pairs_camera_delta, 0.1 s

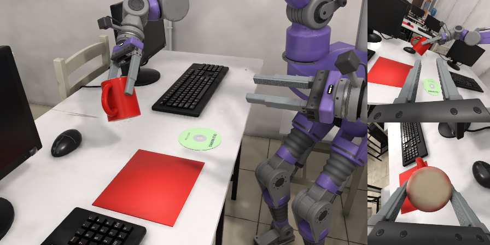R -157 -69 801, -12 93 -34, -71 15 69, 76. L 135 -62 616, -84 -16 52, 39 -83 39, 32. Camera 487, 0 -88 -48

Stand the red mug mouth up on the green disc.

R: position x=+22 y=-18 z=-4 rotation rx=-8.5 ry=+1.5 rz=-3.7 grip=-10 | L: position x=-17 y=+4 z=+25 rotation rx=+6.5 ry=+2.0 rz=-0.6
